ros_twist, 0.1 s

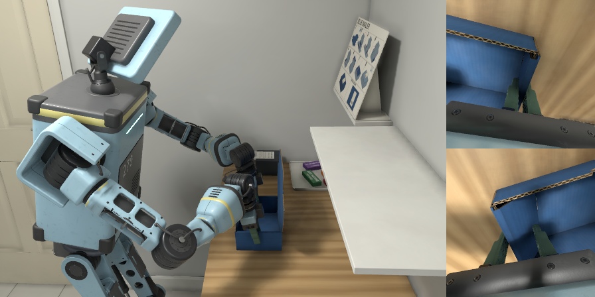R 485 -12 53, 24 11 -96, 1 99 11, 45. L 484 199 47, 26 0 -97, -1 100 0, 9. Base. Camera 501 -1133 865, -9 91 -41, 100 9 -4

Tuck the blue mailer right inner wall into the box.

right_twist: {linear: {x: 0.000, y: 0.001, z: -0.104}, angular: {x: -0.35, y: 0.10, z: 0.00}}
right_gripper: {position: 0.041}
left_twist: {linear: {x: 0.000, y: 0.000, z: 0.000}, angular: {x: 0.00, y: 0.00, z: 0.00}}
left_gripper: {position: 0.000}
cmd_vel: {linear: {x: 0.000, y: 0.000}, angular: {z: 0.00}}
